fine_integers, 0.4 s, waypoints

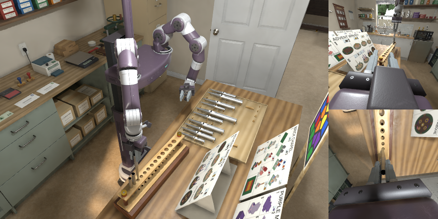R 354 -568 305, 1 -6 -100, 100 4 1, 16. L 334 -30 269, 27 -96 8, -95 -28 -13, 31. Base. Camera 810 -1109 1147, -38 67 -63, 87 49 0
35407,-56788,30456,21367,22320,-596,1638,33412,-2950,26918,12936,-11229,15473,3138,0,0,0

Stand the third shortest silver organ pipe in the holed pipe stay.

35418,-56938,24121,21264,22385,-605,844,33439,-3012,26914,12939,-11235,15468,3138,2,0,5
